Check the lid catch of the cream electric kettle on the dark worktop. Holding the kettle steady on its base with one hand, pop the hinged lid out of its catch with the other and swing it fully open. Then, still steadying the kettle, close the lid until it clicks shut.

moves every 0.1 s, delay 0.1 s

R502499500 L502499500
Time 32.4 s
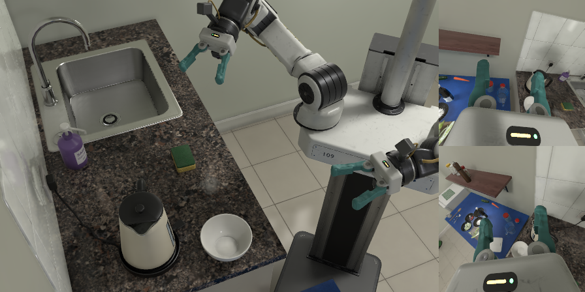C548 R484665443456539419412500548072e523694542 L551683383405514471472509596072e644644455

R502501500 L502501500
R501505500e500506500 L501506500e500506500
R501511500e500512500 L501512500e500513500
R502517499e500518499 L502518499e500520500
R502522499e500523500 L502522499e500522500
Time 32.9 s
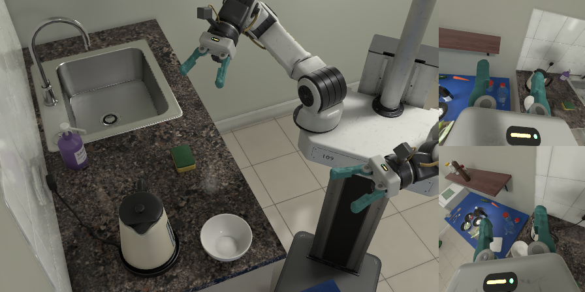C548 R484668443456539419412500548072e523697543 L551686383405514471472509596072e644647455

R502527499e500527501 L502528499e499523498
R502526500e500526501 L501527500e499523498
R502523500e500524501 L501523500e500523500
R502523500e500523500 L502523500e500523500
R502521500e500522500 L502521500e500522500
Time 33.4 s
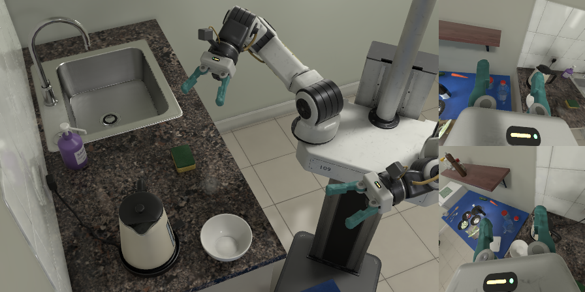C548 R484681443456539419412500548072e523709543 L551699383405514471472509596072e643658455

R502521500e500522500 L502521500e500522500
R502521500e500522500 L501521500e500522500
R501522500e500522500 L501522500e500522500
R501522500e500522500 L502522500e500522500
R501520500e500521500 L502521500e500522500
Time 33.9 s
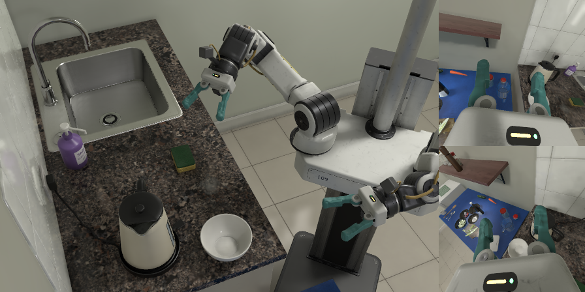C548 R484691443456539419412500548072e524721543 L551710383405514471472509596072e643669455

R502519500e500521500 L502520499e500522500
R502520499e500521500 L501520500e500522500
R502521499e500522500 L501521500e500522500
R501521500e500522500 L501521500e500522500
R502519500e500521500 L502520500e500522501
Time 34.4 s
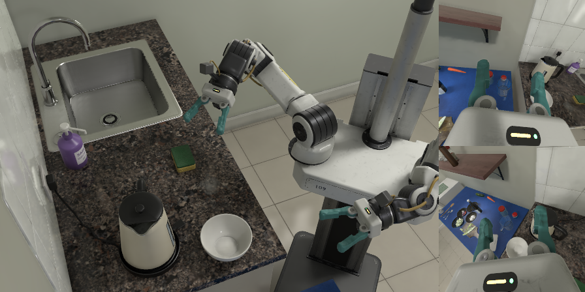C548 R484704442456539419412500548072e524732543 L551722383405514471472509596072e643681455

R502516500e499519498 L502516500e501522502
R502510499e499513498 L502510500e501517502
hold
hold
hold
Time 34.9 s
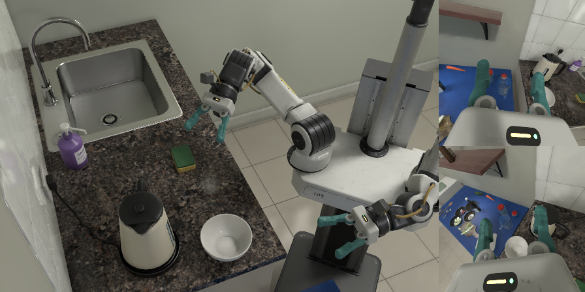C548 R484709442456539419412500548072e523739542 L551727383405514471472509596072e644689456

hold
hold
R494511506501498500480 L494508509501501498480
R487522512502495500500 L486515518501502496500
R480532517503493500500 L479522528502503495500
R476537519503492499500 L475524533503503494500
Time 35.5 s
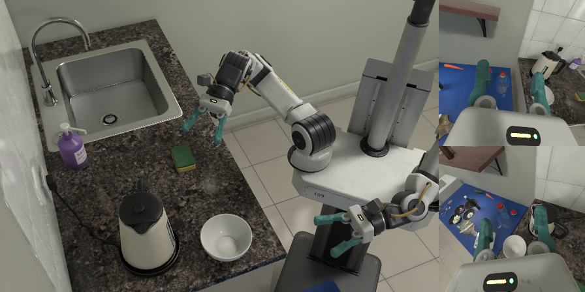C548 R481713445458540418411500545072e523744543 L548730386405517472474509596072e643689455

R475540521503492499500 L474527535503503493500
R475540521504491499500 L474527535503504492500
R476540521504491499500 L475527535503504493500
R476540521504492499500 L475527534503504493500
R475540521504492500500 L474527535502504493500
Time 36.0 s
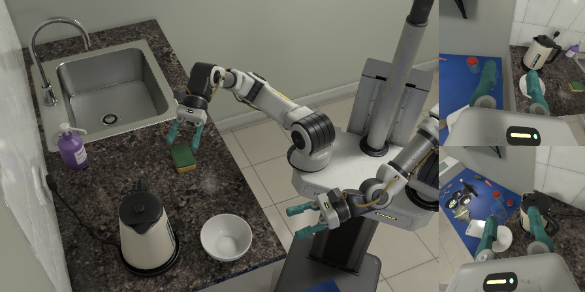C548 R470731454470544415405499533052e521762544 L536742402407528478480508598052e640689453

R475540521504491500500 L474527535502504493500
R475540520504491499500 L474527535503503493500
R475540520504492499500 L475527535503503492500
R475540520504492499500 L475527535503504492500
R476540519504492500500 L475526535503504493500
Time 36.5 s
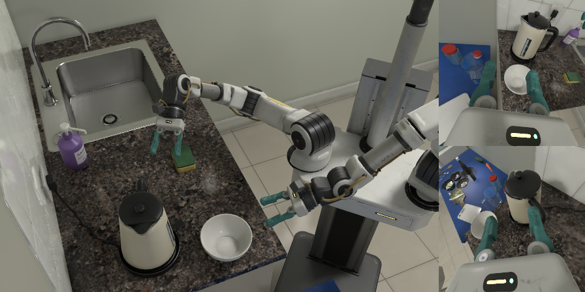C548 R455754466486550414401499516052e520773541 L521758421410542486487505599052e630691446

R476541518504492500500 L474526534503504493500
R476541517504492500500 L475526534502503493500
R477538515504492499500 L477523531502503494500e469513517
R480535513504493500500 L479521529502503495500e473513517
R484529510503494500500 L483517523502502496500e477512513
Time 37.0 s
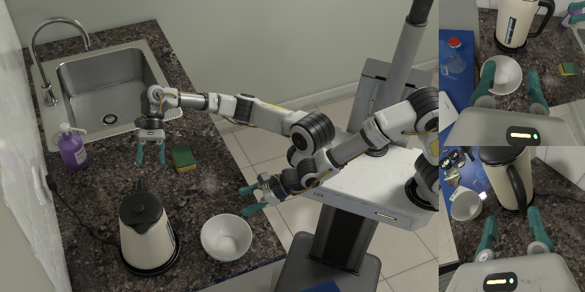C548 R444773474498554416400499502052e515775535 L509770437415553493493502600052e614697449

R488523507502495500500 L487513518502501496500e482511510
R493513504 L493507511501501498500
hold
R501499500
hold
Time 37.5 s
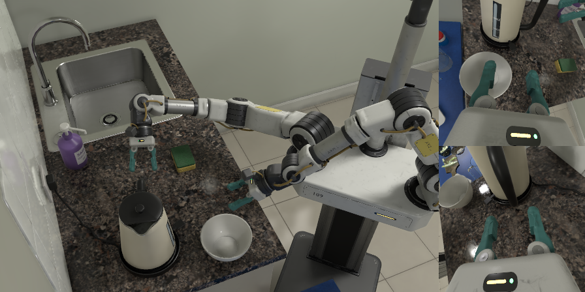C548 R436786479505557418400500493052e510774530 L501778447419558497497500600052e607701454

hold
hold
hold
R501498500 L502499499
hold
hold
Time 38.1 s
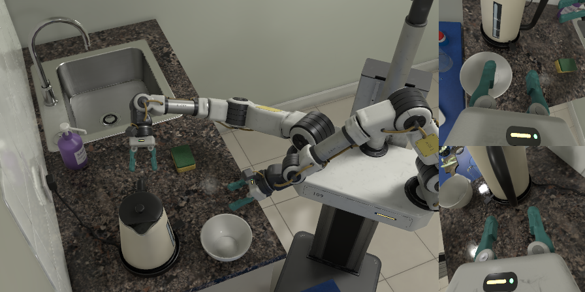C548 R436785479505557418400500494052e511774530 L502777447419558497497500600052e607701454

hold
R502505491
R503511481
R503516474
R503517472
R503516474
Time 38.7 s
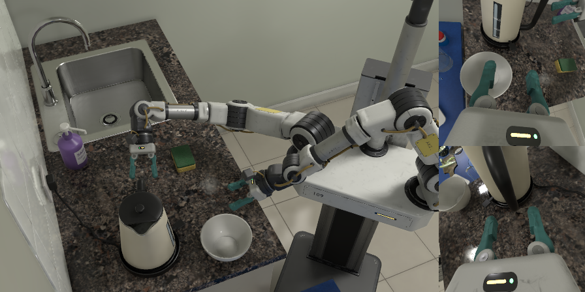C548 R437789472505557418400500494052e510777529 L502777447419558497497500600052e607701454

R503515477 L501499500
R503512481
R503509485
R502505491
hold
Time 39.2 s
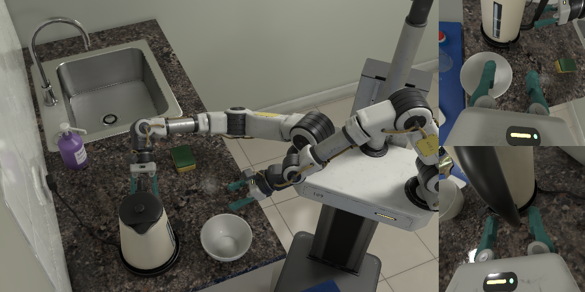C548 R438797461505557418400500494052e510781526 L502777447419558497497500600052e607701454

hold
R501498501500500500460
R502498501500500500460
R502499500500500500460
R501499500500500500460
R501499500500500500472
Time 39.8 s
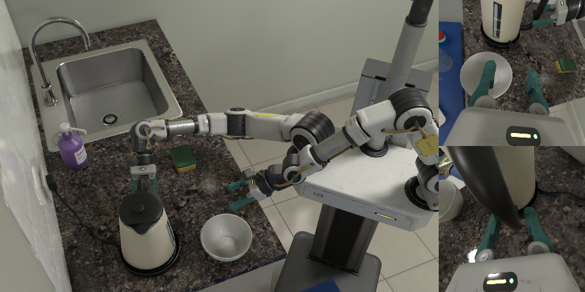C548 R438797461505557418400500494028e510781525 L502777447419558497497500600052e607701454

hold
hold
R504499500
R508499501
R514499501500501500500
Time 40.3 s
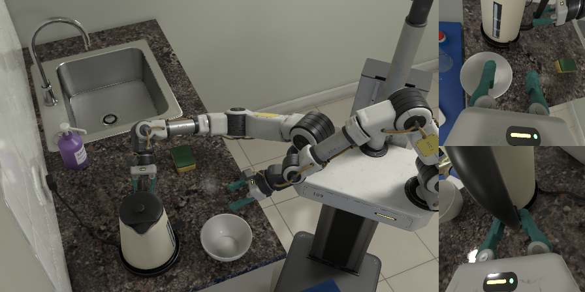C548 R438797461505557418400500494022e510782526 L501777447419558497497500600052e607701454

R518499501500501500500
R521499501500501500500
R523499501500501500500
R524499501500501500500
R524499502500501500500
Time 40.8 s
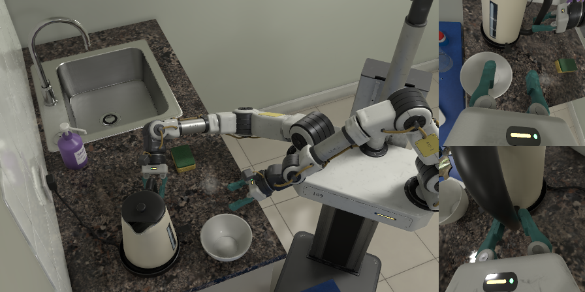C548 R446797461500557418400500500021e517786531 L501778447419558497497500600052e607701453

R522499503500501500500
R519499504
R516498504500500499500
R513498504501500499500
R509498504
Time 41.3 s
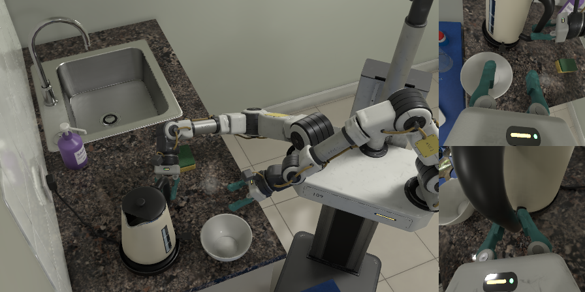C548 R454798461498557418400499502020e524790535 L501778446419558497497500600052e607701454

R504498503500500500500
R502499502
hold
hold
R501499501500500501533
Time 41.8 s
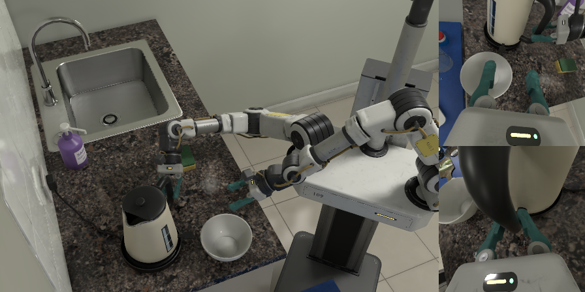C548 R456797462498557418400500502019e526791536 L501777447419558497497500600052e607701454

hold
hold
hold
hold
hold
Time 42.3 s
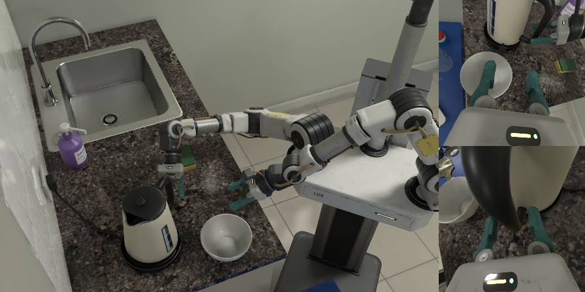C548 R456797462498557418400500502052e526791536 L502777447419558497497500600052e607701454

R501493505502501500500
R502482513504503499500
R502469519505506499500 L498501503500501502500
R502459520507508499500e498477512 L493505509500502505500
R501452513508508498500 L486509514500503507500e483512515
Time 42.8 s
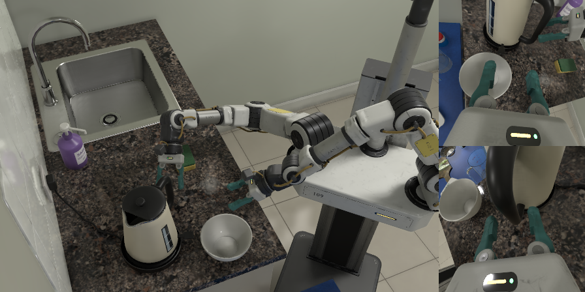C548 R457791466495561421400500507052e526787539 L501778447418557498497500600052e607701454

R498450500508508498500 L480511517501504510500e478517520
R495452486508508498500 L476512518501505512500e475523523
R493456474508508499500 L473513517501506513500e474528523
R490461465507508499500 L471511516501506512500e474531520
R488466460507509499500 L471510514501506512500e476532513
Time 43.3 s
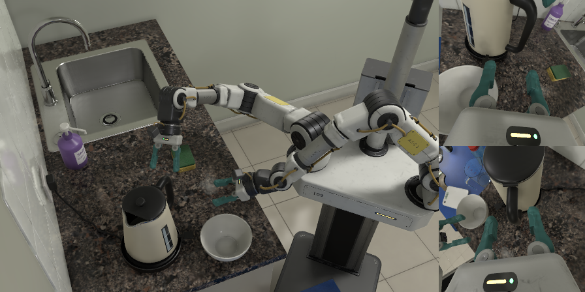C548 R454766463485573433403501523052e518768540 L489784456409541506506499600052e596710463

R487472460507509499500 L473508511500505512500e478531506
R486476462507508499500 L475506508500504511500
R486480466506507499500 L478504506501503509500
R486484472505506499500 L481503505501503508500
R490489481503504500500 L487501503501503506500
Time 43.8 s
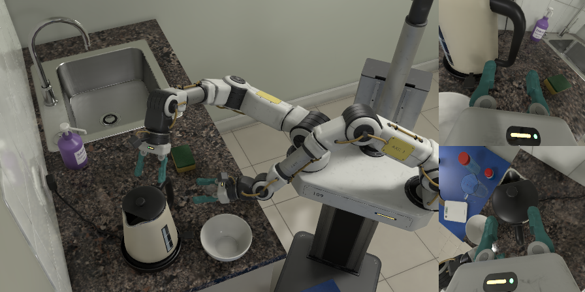C548 R447753444480581445407501536052e506749526 L475788461404525513514500599052e586725466

R495495492 L494500501
hold
hold
hold
hold
